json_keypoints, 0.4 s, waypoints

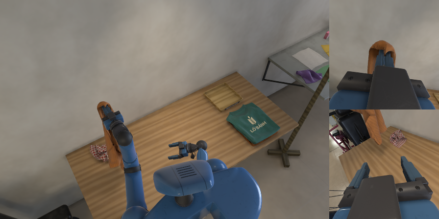R 509 -236 1085, 54 76 -38, 82 -58 0, 86. L 625 81 1650, 100 -1 3, -1 -100 0, 5. Base. Camera -344 293 2741, 55 -32 -77, -54 -84 -3
{"right": {"points": [444.4, -327.1, 1129.6, 465.5, -205.7, 1084.5, 552.1, -267.1, 1084.6]}, "left": {"points": [505.4, 82.5, 1646.1, 625.2, 69.1, 1649.8, 625.4, 93.8, 1649.7]}, "base": [0.0, 0.0, 0.000]}

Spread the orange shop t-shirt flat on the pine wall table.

{"right": {"points": [444.0, -327.8, 1134.3, 465.2, -206.4, 1089.2, 551.7, -267.9, 1089.2]}, "left": {"points": [504.4, 82.4, 1651.5, 624.2, 70.3, 1655.5, 624.4, 92.4, 1655.4]}}
